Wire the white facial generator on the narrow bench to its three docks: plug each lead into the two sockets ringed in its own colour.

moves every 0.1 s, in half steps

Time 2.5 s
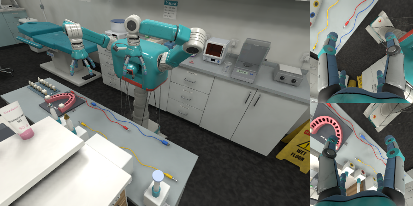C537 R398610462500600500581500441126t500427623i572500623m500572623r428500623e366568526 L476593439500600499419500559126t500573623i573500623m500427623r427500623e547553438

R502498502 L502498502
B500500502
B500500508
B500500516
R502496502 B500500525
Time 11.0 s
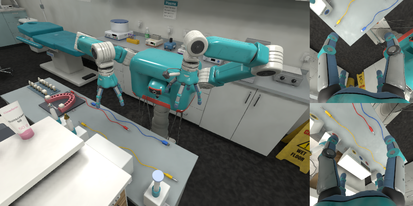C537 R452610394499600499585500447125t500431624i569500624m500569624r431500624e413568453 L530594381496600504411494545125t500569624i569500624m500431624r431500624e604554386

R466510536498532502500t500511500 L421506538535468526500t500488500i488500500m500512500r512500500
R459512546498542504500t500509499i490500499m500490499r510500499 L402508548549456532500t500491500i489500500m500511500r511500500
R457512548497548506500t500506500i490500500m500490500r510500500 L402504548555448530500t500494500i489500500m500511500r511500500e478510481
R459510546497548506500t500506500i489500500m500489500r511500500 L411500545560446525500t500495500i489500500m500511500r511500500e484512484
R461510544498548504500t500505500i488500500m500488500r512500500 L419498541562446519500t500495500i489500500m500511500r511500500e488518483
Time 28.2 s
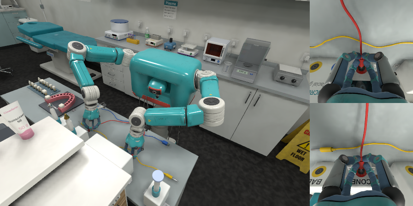C537 R420666399490598484523486404012t500489622i511500621m500514623r485500623e393585467 L482667359489598482597514521011t500510622i509500622m500486623r485500624e558597364

R495498491
R496496496500500500500t500509495i487500492m500482490r518500490 Lt500489494i483500489m500520488r521500488
Rt500511494i484500491m500480489r520500489 Lt500492496i486500492m500517491r518500491
Rt500512493i482500489m500478487r522500487
Rt500513492m500477486r523500486 Lt500489494i483500489m500520488r521500488
R495496491 Lt500487492i480500487m500523486r524500485
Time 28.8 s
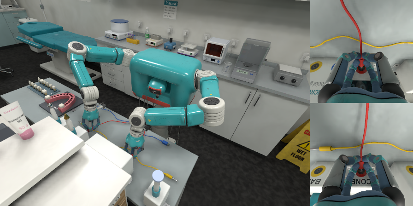C537 R419667399490598484523487403011t500489622i511500621m500514623r486500623e393585466 L482667359489598482597515521011t500511622i509500622m500486623r485500624e558597364

R491496487i482500489 Li479500486
R491498487
R493496489
Lt500489494i483500489m500520488r521500488
Lt500492496i486500492m500517491r518500490
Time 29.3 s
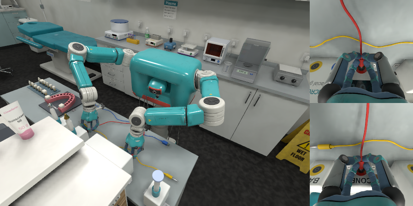C537 R418667397490598485523487403011t500489621i511500621m500514623r486500623e393586465 L482666359489598482597515521011t500510622i509500622m500486623r485500624e558597364

hold
hold
R493496489494500503500 L491498489t500491495
R490496483489500507500 L484498478498500502500
R485498476485500508500 L483498474t500489494i483500490m500520489r521500489e490500503
R481498470481500510500 L481498470498500504500t500488493i481500488m500521487r523500487e490498503
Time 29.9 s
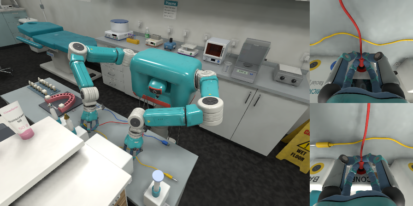C537 R417667396487597480523483404011t500489621i511500621m500514623r486500623e393586465 L480667357489598482597515521011t500511622i509500622m500486623r485500624e556598364

R485498476485500508500 L486498478t500486492i479500486m500524485r525500485
R488496481 L490496485
hold
hold
R495496489t500507497i490500495m500488494r512500494 L495498491t500490494i483500489m500520488r521500487
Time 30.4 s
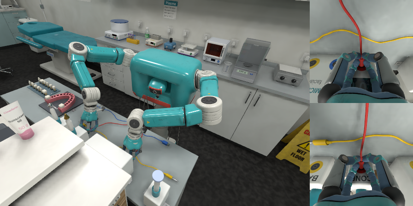C537 R417667395484596475524479405011t500489621i511500621m500514623r486500623e393586466 L480667356489598482597515521011t500510622i509500622m500487623r485500624e556598364

R500496500t500499500i499500500m500499500r501500500 L500496500t500503498i499500496m500504495r505500494
R504494504t500498500i501500500m500501500r499500500e499488506 L503494506t500519501i518500501m500486500r487500499
R507490509t500497500i503500500m500503500r497500500 L507490511t500524502i525500501m500479500r480500500
R508478515498502502500t500497499i504500499m500503499r497500499 L512476515t500523502i527500502m500477501r478500501
R508466517500506500500t500491500i509500500m500508499r492500499 L517462514498496500500t500511501i516500501m500486501r486500501
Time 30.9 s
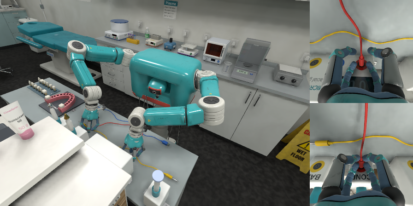C537 R418665397483595473523478405017t500486622i513500621m500517623r483500623e393583467 L481664358488597481597516521048t500532623i528500623m500471623r470500623e558595364

R506462515500520498500t500483501i518500502m500516500r485500500 L525454509500480500500t500503500i506500500m500494500r495500500
R502466516500536498500t500482502i519500502m500517500r484500500 L534456502502462500500i501500500m500499500
R500468518500548498500t500487501 L543466493502448500500
R494470519500554496500m500507500 L548476485502440498500
R488476519500554496500t500497500e506482503 L548484481502438498500e522482500
